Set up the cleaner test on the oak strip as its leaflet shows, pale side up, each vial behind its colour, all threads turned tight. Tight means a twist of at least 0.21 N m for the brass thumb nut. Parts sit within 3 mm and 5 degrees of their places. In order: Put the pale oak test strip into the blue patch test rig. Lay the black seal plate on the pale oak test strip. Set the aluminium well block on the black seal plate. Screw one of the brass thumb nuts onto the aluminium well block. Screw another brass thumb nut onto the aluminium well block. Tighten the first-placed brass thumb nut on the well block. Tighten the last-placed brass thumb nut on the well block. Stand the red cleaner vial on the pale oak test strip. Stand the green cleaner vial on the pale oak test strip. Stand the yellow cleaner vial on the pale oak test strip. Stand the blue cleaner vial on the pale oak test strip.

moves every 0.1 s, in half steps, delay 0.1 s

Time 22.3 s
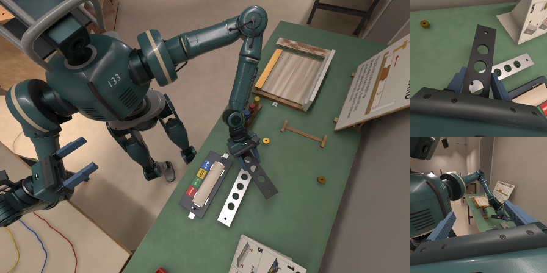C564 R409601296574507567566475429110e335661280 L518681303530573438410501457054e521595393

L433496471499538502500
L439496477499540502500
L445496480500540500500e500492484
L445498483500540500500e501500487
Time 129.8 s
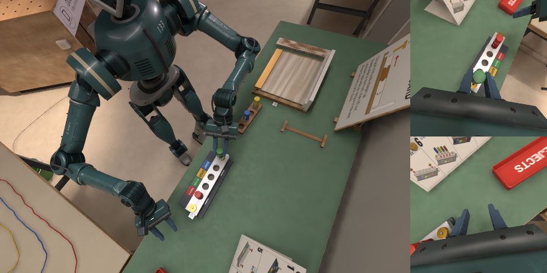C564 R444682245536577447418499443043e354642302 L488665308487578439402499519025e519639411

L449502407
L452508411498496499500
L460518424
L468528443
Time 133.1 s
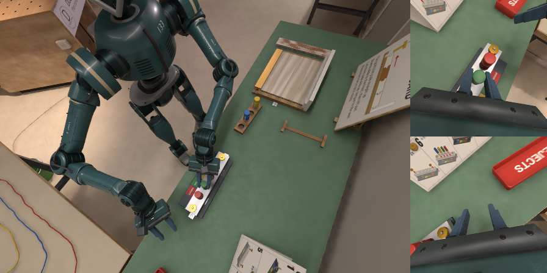C564 R444681245536577447418500443043e354642302 L474683286490577437401500516025e499642393

hold
hold
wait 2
L500500500500500500518
hold
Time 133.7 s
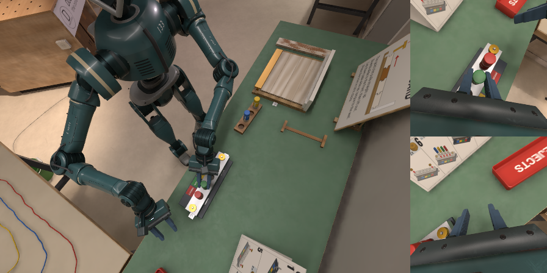C564 R444682245536577447418500443043e354642302 L474683286490577438401500516029e499642393

hold
hold
L502496501
L502482504
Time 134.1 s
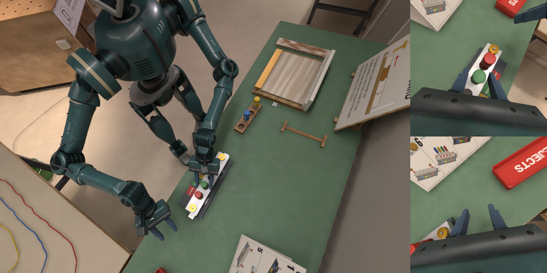C564 R444682245536577447418500443043e354642302 L474683286490577438401500516043e499642393

L507466511500498500500
L517452530
L530452552502496501500
L545466574502496501500
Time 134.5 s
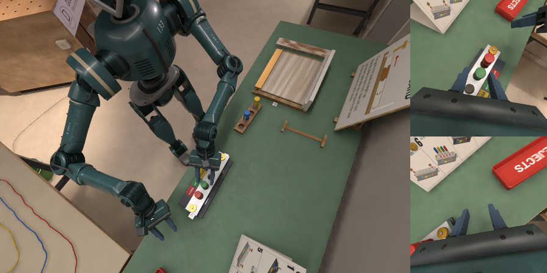C564 R444682245536577447418500443043e354642302 L478674292491578438401500515043e506640398

L553482590502496501500
L558494600502496501500
L557502602502494501500
L558506600502494501500
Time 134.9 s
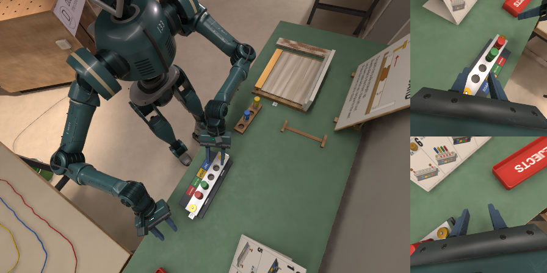C564 R444682245536577447418500443043e354642302 L489672312493578437401500511043e520642416

L560506601500496500500
L558506600500496500500
L559506603502494501500
L559506603502494501500
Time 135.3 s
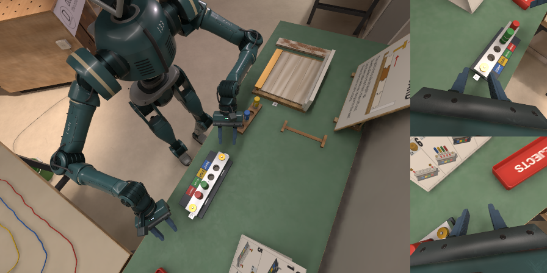C564 R444682245536577447418500443043e354642302 L502673333495578437400500507043e528643438

L560506601502494501500
L559506603502496501500
L558506600502496501500
L560506601502494501500
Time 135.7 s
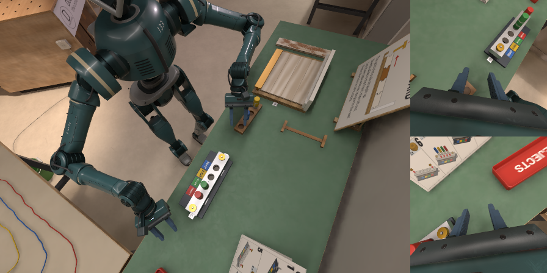C564 R444682245536577447418500443043e354642302 L514674355497578437400499503043e530639463

L558504600500494500500
L557504599501496498500
L557506599503496499500
L557506594502494501500
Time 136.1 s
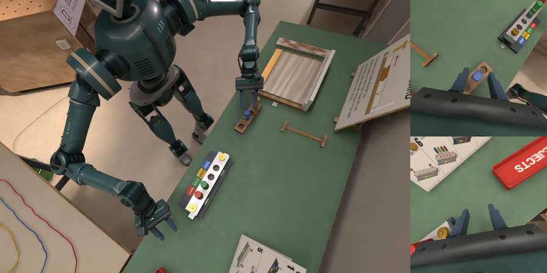C564 R444682245536577447418500443043e354642302 L526675376500578438400500500043e526630485

L551504584
L536502562500496500500
L524502539
L511502518
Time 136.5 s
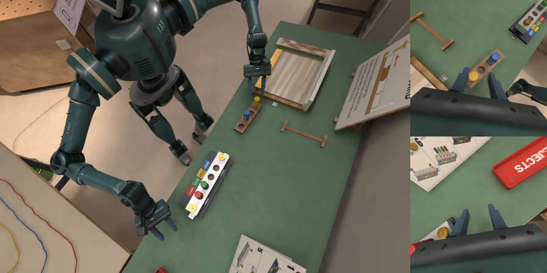C564 R444682245536577447418500443043e354642302 L535675389502578437400500497043e521621497

hold
hold
L501508489
L503518483
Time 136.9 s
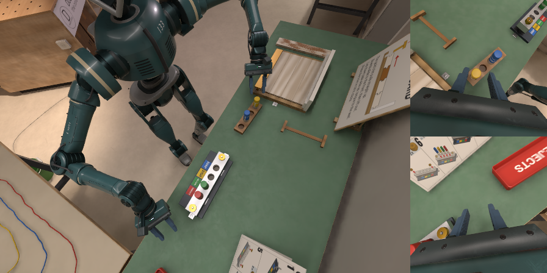C564 R444682245536577447418500443043e354642302 L535676389502578438400500497043e521621497

L502532480501500498500
L500540484
L500544491e507514483
L499542497
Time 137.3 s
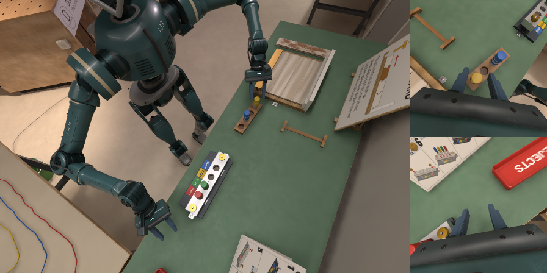C564 R444682245536577447418500443043e354642302 L535684386502578438400500497043e523626493

L500534500
L497526501
L500514500500502500500
hold
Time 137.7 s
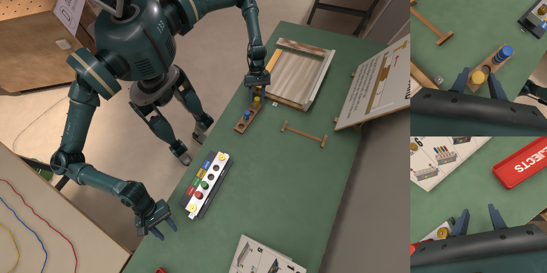C564 R444682245536577447418500443043e354642302 L536689386502578438400500497043e523627492

hold
hold
L500498500500500500473
hold
hold
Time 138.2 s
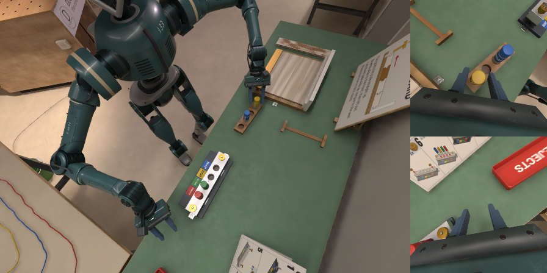C564 R444682245536577447418500443043e354642302 L536689386502578438400500497036e523627492

hold
hold
hold
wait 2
L500492500
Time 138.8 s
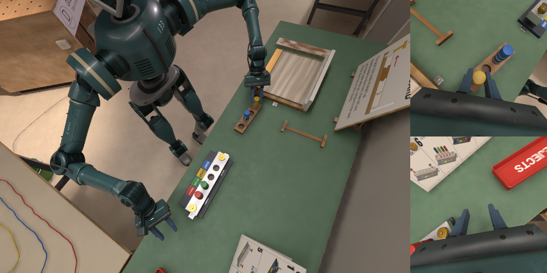C564 R444682245536577447418500443043e354642302 L536689386502578438400500497026e523627492

L500480500
L502462501
L500448500
L499440497
